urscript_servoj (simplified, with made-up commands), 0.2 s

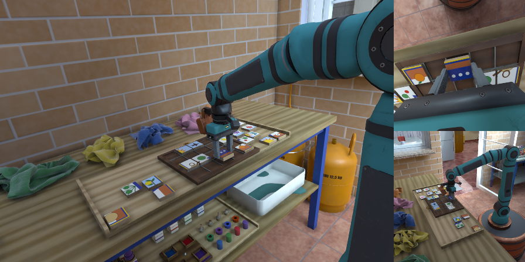R joints 11 -4 115 0 69 -16, 584 -100 60, 0 0 -100, -8 100 0, 53. Camera -20 380 457, 79 -49 -37, -55 -83 -9
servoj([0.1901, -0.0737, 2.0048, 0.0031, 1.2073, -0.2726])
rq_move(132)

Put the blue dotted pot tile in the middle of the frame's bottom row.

servoj([0.1869, -0.0743, 2.0058, -0.0029, 1.2065, -0.2665])
rq_move(154)
